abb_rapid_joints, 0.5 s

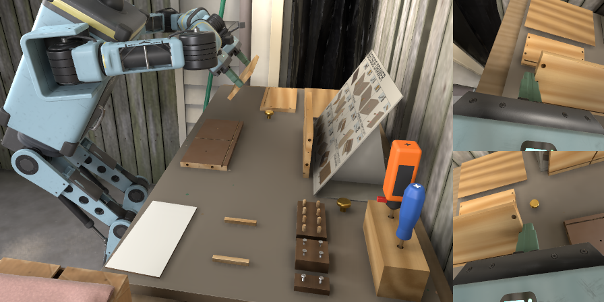R joints 126 1 -95 101 52 -100 -71, 530 51 138, 68 -14 -72, -20 -98 0, 0. L joints 110 69 -78 121 55 -62 -131, 578 304 138, 69 -12 -72, -18 -98 -1, 0. Torso joints 342. Base. Camera 470 -1253 551, 1 89 -46, 100 -1 0
T_ROB_R: MoveAbsJ [126.1,0.9,-95.4,100.6,52.2,-99.7,-70.8], vmax, fine, tool0;
T_ROB_R: g_MoveTo 0.0;
T_ROB_L: MoveAbsJ [109.9,68.7,-77.7,121.0,55.3,-61.6,-131.4], vmax, fine, tool0;
T_ROB_L: g_MoveTo 0.0;
Set_torso [342.2];
Set_base [0.0,0.0,0.0];

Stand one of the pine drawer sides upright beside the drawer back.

T_ROB_R: MoveAbsJ [128.1,-0.9,-103.7,106.0,38.7,-104.4,-62.8], vmax, fine, tool0;
T_ROB_R: g_MoveTo 0.2;
T_ROB_L: MoveAbsJ [101.3,71.5,-76.5,127.6,29.7,-50.8,-115.3], vmax, fine, tool0;
T_ROB_L: g_MoveTo 0.1;
Set_torso [341.0];
Set_base [0.1,-0.1,0.0];
